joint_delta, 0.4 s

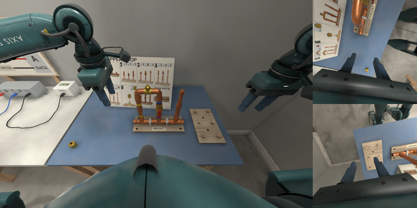R joints 103 83 -84 124 -76 104 -136, 327 -348 235, -1 2 -100, 2 100 2, 52. L joints 106 42 -88 113 -74 97 -20, 398 143 253, 1 -1 -100, -100 4 -1, 52. Torso joints 373. Base. Head -4 46. Camera 110 -5 502, 69 -5 -72, -7 -100 0

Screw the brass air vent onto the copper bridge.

R500499500500500501501500 L471681468596452484416500 B500500500 E500500
